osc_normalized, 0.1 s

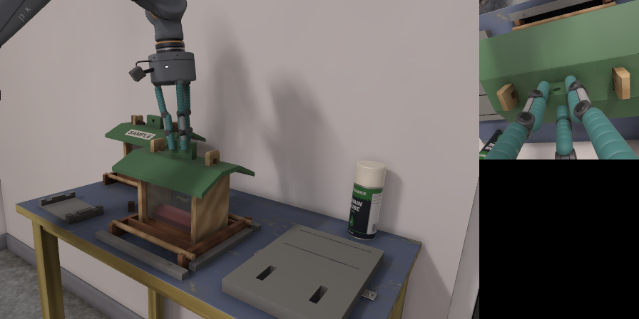R 603 63 203, 7 -13 -99, -81 57 -13, 27. Base. Camera 295 -697 385, 51 82 -26, 86 -51 5

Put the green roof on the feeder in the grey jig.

[0.000, 0.000, -0.003, 0.000, 0.000, 0.000, 0.28, 0.000, 0.000, 0.000]
